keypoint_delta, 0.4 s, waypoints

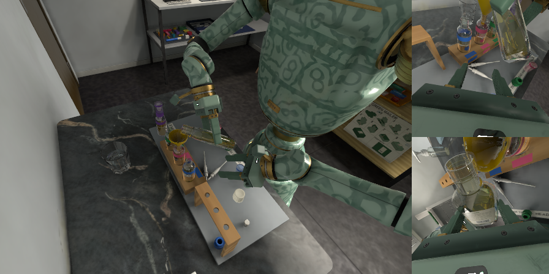R 47 447 403, 25 75 -61, -24 66 71, 72. L 94 523 358, -79 52 33, 39 0 92, 56. Base. Camera 607, 4 74 67, 100 -6 0

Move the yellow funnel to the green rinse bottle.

R485491500521487506548483494 L500500500 B500500500
